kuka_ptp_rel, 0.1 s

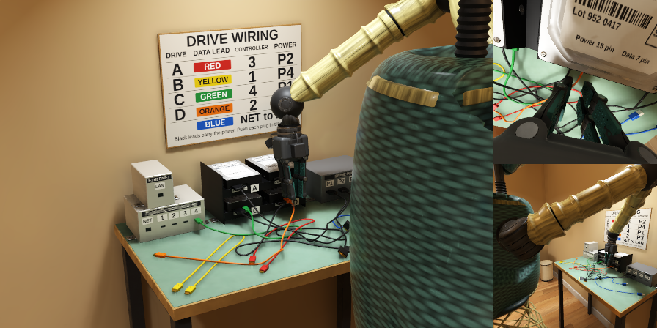R joints 125 30 38 106 -57 -58 54, 696 -161 79, -14 2 -99, -9 -100 0, 19. Torso joints 596. Base. Camera -493 692 619, 82 -49 -30, -52 -85 -3

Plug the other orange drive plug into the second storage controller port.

PTP_REL {A1 0.63, A2 -1.14, A3 1.27, A4 0.48, A5 0.50, A6 -0.59, A7 -0.10}
